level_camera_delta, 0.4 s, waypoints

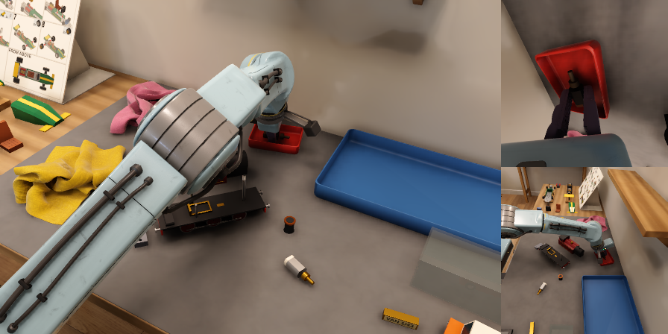R 59 540 798, 12 92 38, -26 40 -88, 19. Base. Camera 563, 1 62 79, 100 -2 0

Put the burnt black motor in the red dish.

R500504500500500500481 B500500500
